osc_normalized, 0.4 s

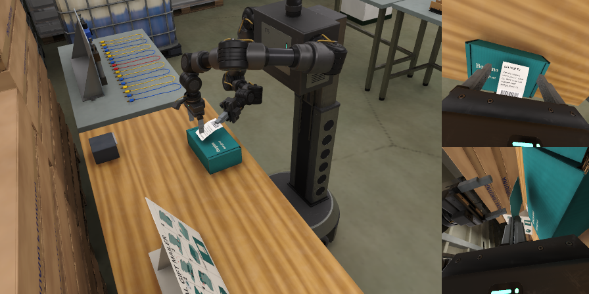R 414 -29 143, 91 40 -13, -14 0 -99, 0. L 518 -26 176, 0 0 -100, -2 -100 0, 96. Base. Camera 1002 1252 1117, -33 -71 -62, -88 47 -7

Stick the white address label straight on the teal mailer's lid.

[0.002, 0.013, -0.045, 0.000, 0.000, 0.000, 1.00, -0.040, 0.003, -0.088, 0.006, -0.015, -0.014, -0.03, 0.000, 0.000, 0.000]
